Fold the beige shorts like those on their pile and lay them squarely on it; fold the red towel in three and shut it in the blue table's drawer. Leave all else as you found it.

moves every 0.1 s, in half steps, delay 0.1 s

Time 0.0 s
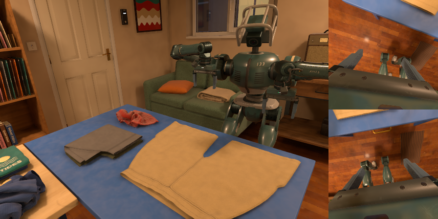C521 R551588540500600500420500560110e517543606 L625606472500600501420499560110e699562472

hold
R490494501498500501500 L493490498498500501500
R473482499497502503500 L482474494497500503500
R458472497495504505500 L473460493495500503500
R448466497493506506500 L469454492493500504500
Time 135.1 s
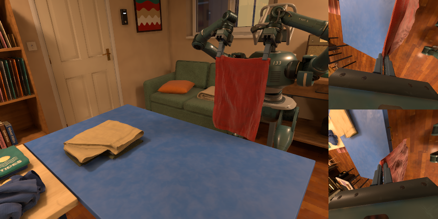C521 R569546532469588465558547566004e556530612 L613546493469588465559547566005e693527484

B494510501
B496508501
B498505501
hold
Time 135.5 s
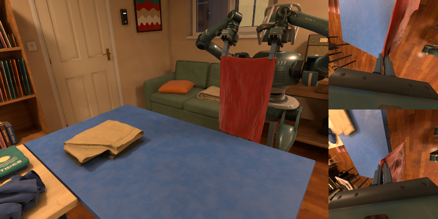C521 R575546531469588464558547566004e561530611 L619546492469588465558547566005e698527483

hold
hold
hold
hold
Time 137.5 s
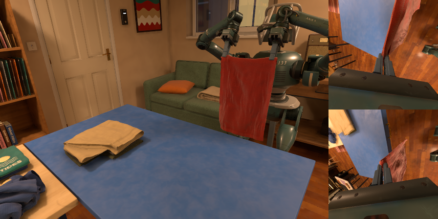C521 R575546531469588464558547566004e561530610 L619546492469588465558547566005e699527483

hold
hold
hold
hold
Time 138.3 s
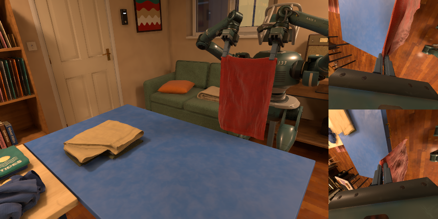C521 R575546531469588464558547566004e561530610 L619546492469588465558547566005e699527483

hold
hold
hold
hold
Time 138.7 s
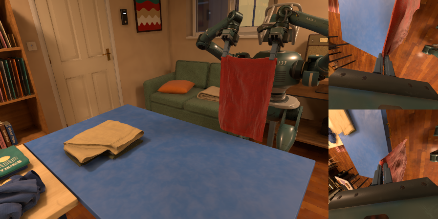C521 R575546531469588464558547566004e561530610 L619546492469588465558547566005e699527483

R500516500 L500516500
R498532499502500499500 L499532498502500499500
R495546497503500497500 L497546497503500497500
R497552497503500497500 L497552497503500497500
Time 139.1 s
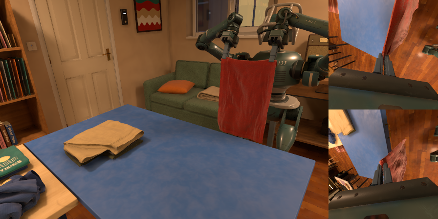C521 R575549531469588465558547567004e560531611 L619549492469589465558546567005e699528482

R497556497503500497500 L499556496503500497500
R497558497503498497500 L499558496503500497500
R497562497503498497500 L497560497503500497500e503520487
R495562497503500497500 L497562497503500497500
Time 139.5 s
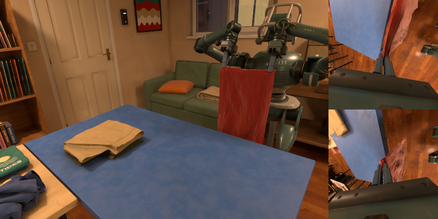C521 R574561530471590467559544568004e557536611 L619562491472590467559543568005e699534478

R495562497503500497500 L499562496503498497500
R497560497503500497500 L499560496503500497500
R498556499503500497500e492518500 L497556497503500497500
R498552499503498497500e494514502 L499552496503500497500
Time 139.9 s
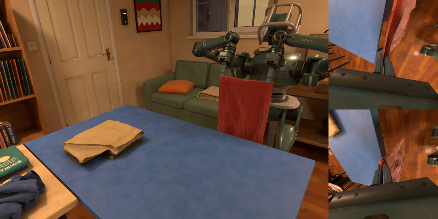C521 R573575529473591469560541569004e554542611 L618575491474592470560540569005e699539476

R496546499503498497500 L499546498
R498538499 L499538498502500499500
R498522501502500499500 L499522498
hold
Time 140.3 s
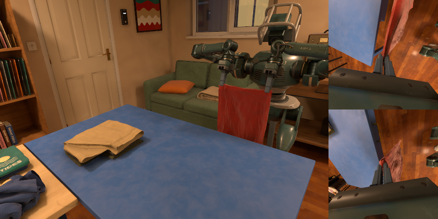C521 R573584529475592471560538570004e553545611 L618584490475592471561538569005e699543473

hold
hold
hold
hold
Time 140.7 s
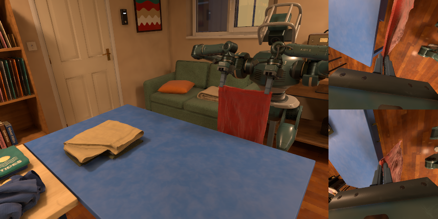C521 R573586529475593471560538570004e553546611 L618586490475592472561538570005e699544473

B506500500
R500500500 B515499500
B527499500
B537499500
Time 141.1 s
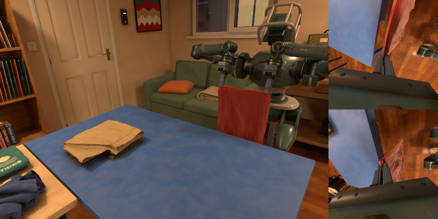C521 R571586527475592471560538570004e551546609 L616586488475592471561538570005e697544471

B546499500
B553499500
B559499500
B564499499
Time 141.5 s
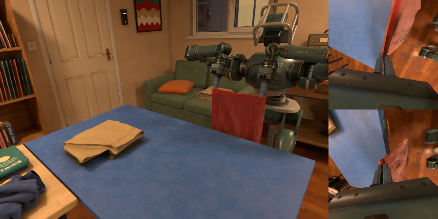C521 R560586515475592471560538570004e538546595 L605586476475592471561538570005e684544457

B566498499
B567498500
B565498500
B562499500
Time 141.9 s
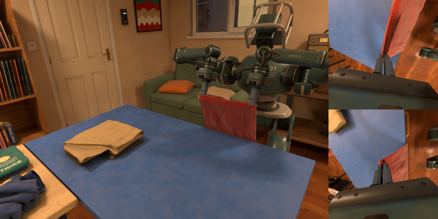C521 R541586495475593471561538570004e519546574 L586586455475593472561538570005e664544436

B557499500
B551499500
B544499500
B534499500
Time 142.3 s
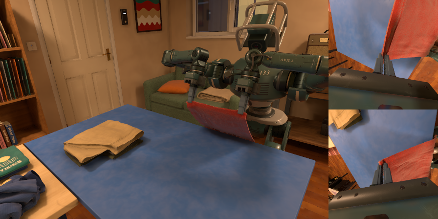C521 R522586473475593471561538570004e502546555 L566586434475593472561538570005e647544417

B524499500
B513500500
hold
hold
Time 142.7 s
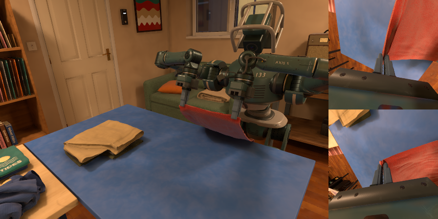C521 R514586464475593471561538570004e494546546 L559586425475593472561538570005e639544409

hold
L500500500
hold
hold
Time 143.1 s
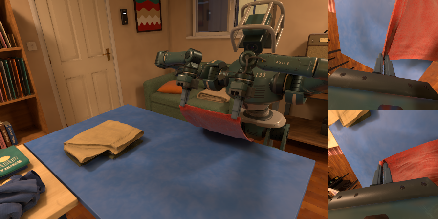C521 R514586465475593471560538570004e494546547 L559586426475593472561538570005e640544409

R500500500 L500500500
hold
hold
hold
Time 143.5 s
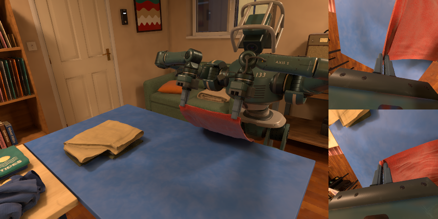C521 R514586465475593471560538570004e494546546 L559586426475593472561538570005e640544409

hold
hold
hold
hold
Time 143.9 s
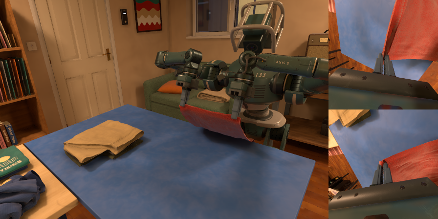C521 R514586465475593471561538570004e494546546 L559586426475593472561538570005e640544409

hold
hold
hold
hold
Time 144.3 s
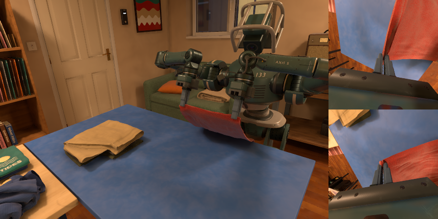C521 R514586465475593471560538570004e494546546 L559586426475593472561538570005e640544409

hold
hold
hold
hold
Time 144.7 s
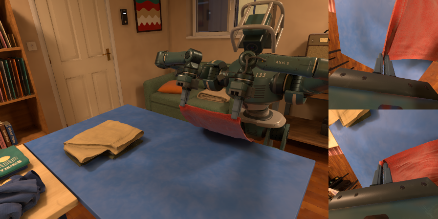C521 R514586465475593471560538570004e494546546 L559586426475593472561538570005e640544409

hold
hold
hold
hold
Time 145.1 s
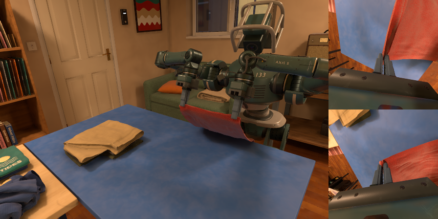C521 R514586465475593471560538570004e494546546 L559586426475593472561538570005e640544409

hold
hold
hold
hold
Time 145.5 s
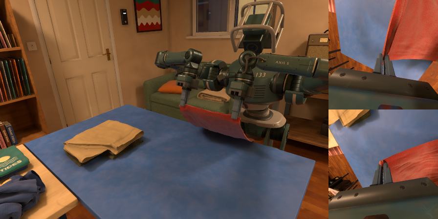C521 R514586465475593471560538570004e494546546 L559586426475593472561538570005e640544409

hold
hold
hold
hold
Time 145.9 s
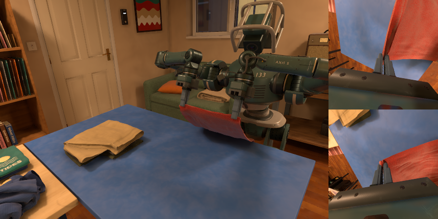C521 R514586465475593471561538570004e494546546 L559586426475593472561538570005e640544409

hold
hold
hold
hold
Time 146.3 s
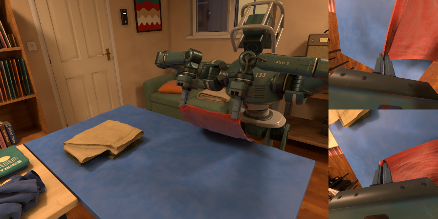C521 R514586465475593471561538570004e494546546 L559586426475593472561538570005e640544409

hold
hold
hold
hold
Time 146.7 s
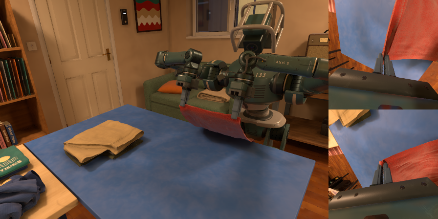C521 R514586465475593471560538570004e494546546 L559586426475593472561538570005e640544409

hold
hold
hold
hold
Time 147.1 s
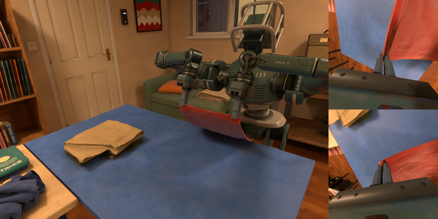C521 R514586465475593471560538570004e494546546 L559586426475593472561538570005e640544409

hold
hold
hold
hold
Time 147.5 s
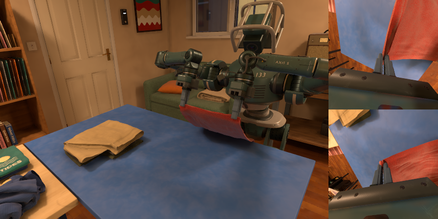C521 R514586465475593471560538570004e494546546 L559586426475593472561538570005e640544409

hold
hold
L499500498
R494506493 L494506493
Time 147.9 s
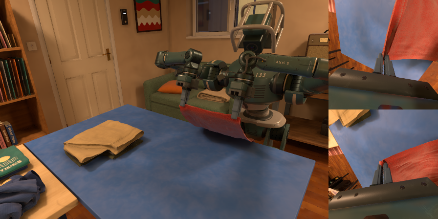C521 R514586465475593471560538570004e494546546 L559586426475593472561538570005e640544409

R486514487 L488514487502500499500
R483520482501500498500 L483520482
R482520478 L482520478501500498500
R479520476502500499500 L479520476501500498500
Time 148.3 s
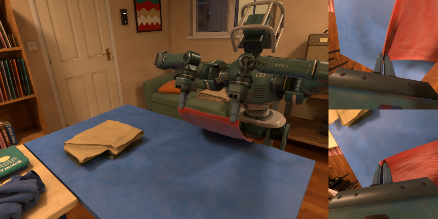C521 R512589462476593472561537570004e494547545 L557589423475593473561537570005e638546408

R477522475504500499500 L477522475501500498500
R476522473503500497500 L476522473501500498500
R474524472 L476522471503500497500
R473524470501500498500 L473522470
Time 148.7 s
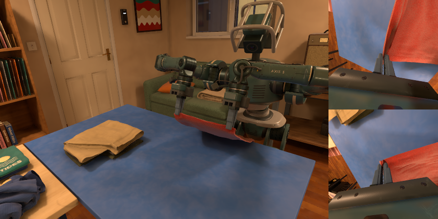C521 R507593457477594474562535571004e493550541 L552593418477594474562535570005e635549408

R473522470503500497500 L471524468501500498500
R471522468 L471524468501500498500
R471522466504500499500 L471522468504500499500
R471520468503500497500 L471520466504500499500e481506505
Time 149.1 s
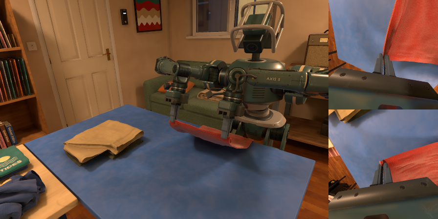C521 R501599450479595475562533571004e494553536 L546599411479595476563532571005e630552408

R471518468503500497500 L472520466503500497500e475506507
R471520466 L471518468
R471518466501500498500 L471518466501500498500
R471516468503500497500 L471516466501500498500
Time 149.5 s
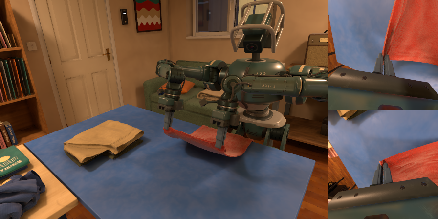C521 R496602444480595478563530572004e495555529 L540603405481596478563529572005e625555409

R471514468 L471516468501500498500
R473514470502500499500 L473514470502500499500
R476512471501500498500 L474512472504500499500
R476510473503500497500 L474510474
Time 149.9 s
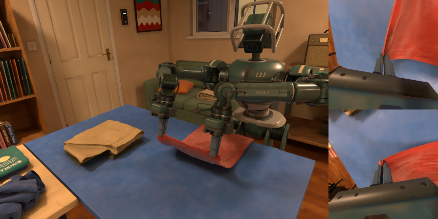C521 R489606436482596479563527572004e497558522 L534606397482596480564527572005e618558411

R477510475 L477510475501500498500
R480508478502500499500 L479510476
R485506481 L482506480
R491504488 L491502488500500500500
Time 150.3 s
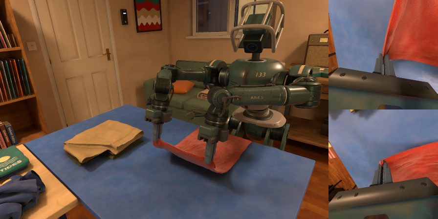C521 R484609430483597481564525573004e501560515 L528609391484597482564524573005e611561415

hold
hold
R500500500501500498500
R500500500
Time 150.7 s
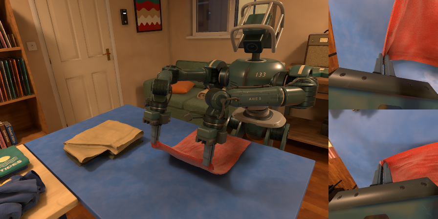C521 R483609429483597481564525573004e502560513 L527609389484597482564524573005e609561416

hold
L500500500
hold
R501500502
hold
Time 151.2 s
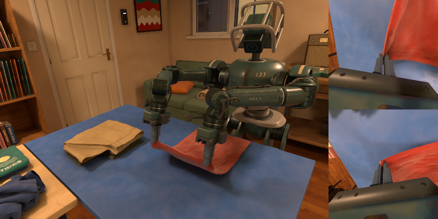C521 R483610429484597482564524573004e502560513 L527609389484597482564524573005e609561416

hold
hold
R506496509500500500500 L506496507
R515490517499500502500 L514492515498500501500
R518488522497500503500 L520488520497500503500
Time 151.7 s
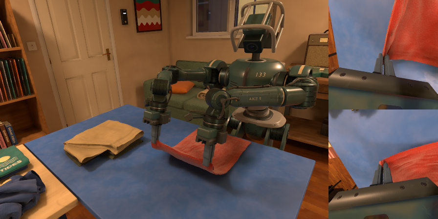C521 R483609429484597482564524573004e501560514 L528609390484597482564524573005e610561416

R519492524 L521490524497500503500e533482485
R521494524499500502500e489484530 L521492524497500503500
R523494525497500503500e488486532 L523494525497500503500
R526496526497500503500 L526496526497498503500
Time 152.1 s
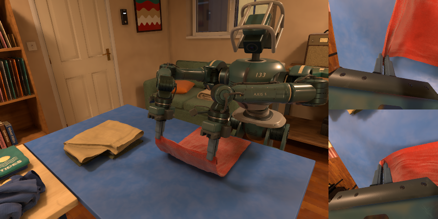C521 R487607434482596479563528572004e498557521 L532607395482596479564528572005e617558412

R524500529497500503500 L526500526497500503500
R524504529495500503500 L526504528495500505500
R524508529493500506500 L526506528493500506500
R525514531494500508500 L527514530491500506500
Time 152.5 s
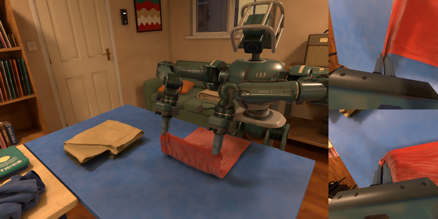C521 R492607440479595476563532571004e495556528 L537607400479595476563531571005e624557409

R527520530492500508500 L526520528491500506500
R526524528491500506500 L526524528492500508500
R524528527491500506500 L524528527492500508500
R522530527492500508500 L524528527491500506500
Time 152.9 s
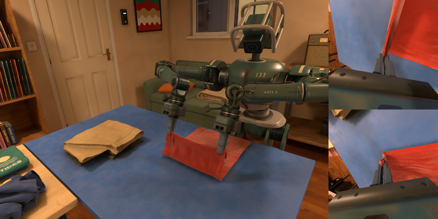C521 R499611447474592470561540569004e493557535 L543611407473591470560541569005e630557407

R521530525492500508500 L523528525493500506500
R519530524494500508500 L521530524493500506500
R518530522493500506500 L520532520493500506500e510504497
R518530520493500506500 L518532520493500506500e506504498
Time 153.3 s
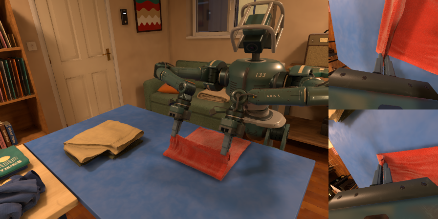C521 R503617452469588465558547566004e491560540 L548617413468588464558548566005e634560405

R518530520493500506500 L518528520493500506500e505512497
R515530519493500506500 L517528518493500506500e503514497
R515528517493500506500 L517526516493500506500
R513526517495500505500 L515526517495500503500
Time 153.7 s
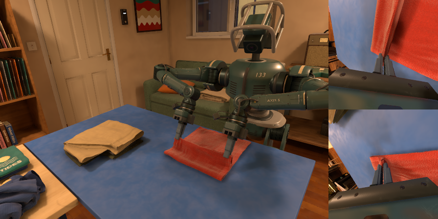C521 R507623457465585460556553564004e490563543 L552623417464584460556554563005e636562404

R512522515495500505500 L514524515495500503500
R510520514495500505500 L512520513497500503500
R509518512497500505500 L511516512497500503500
R506510507 L508510506
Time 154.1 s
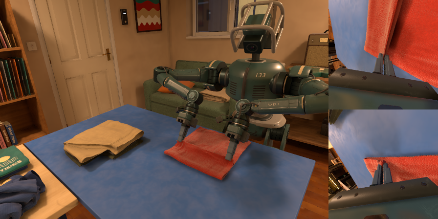C521 R510628460462582457554558561004e489567544 L555629421462582457554558561005e636565404

R502502501498500501500
hold
hold
hold
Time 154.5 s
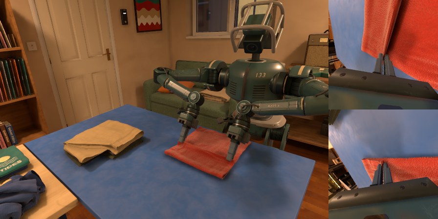C521 R511630461462581456554559561004e489568545 L556630422461581456554559561005e636565404

R501500502511500493500e501486496 L500500500510500491500
R501500502521500484500 L502500499520500482500
R501500502524500479500 L502500499523500477500
R501502502525500477500 L502504501523500477500
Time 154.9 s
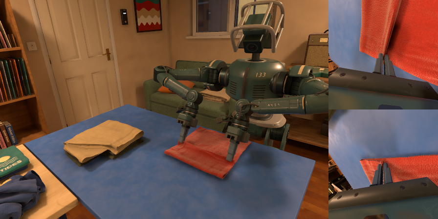C521 R511630461468588464558548566004e490565543 L556630422468588464558548566005e636564404

R501502502525500477500 L501504504524498479500
R502502501525500479500 L502504501525498479500
R503502503524500479500 L502502501525500477500
R502502501524500479500 L502502501523500477500
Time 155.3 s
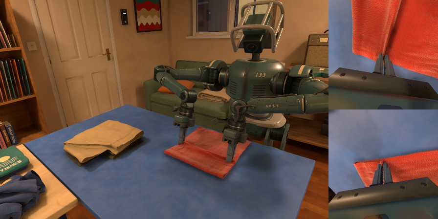C521 R511630462483597481564525573004e490564540 L556630422483597481564525573005e634564404

R501502502525500479500 L501502502524500479500
R503504503524500479514 L503504503524500479513
R505504505517500485500 L505504505515500486500
R506502507508500492520e502496493 L506502507507500494519
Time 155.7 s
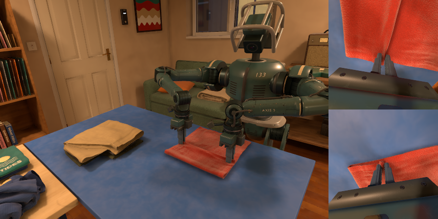C521 R512631462497600496566505575010e491565535 L556631423497600497566504575011e630566405

R508500508 L509500510
R509500510500502500515 L509500510500500500515
R509502512 L509500510e506494498
R509500512 L509500510e508494498
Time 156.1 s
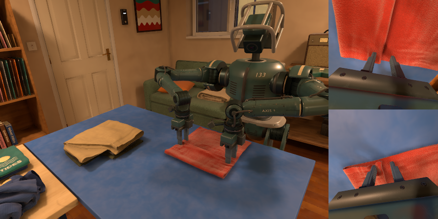C521 R514631464500600500566500575042e492564535 L558631425500600500566500575042e630567405

R512496513 L511498512e508494498
R512492513 L514492513e506490500
R515478517 L515478517e510486499
R518466520 L518466520
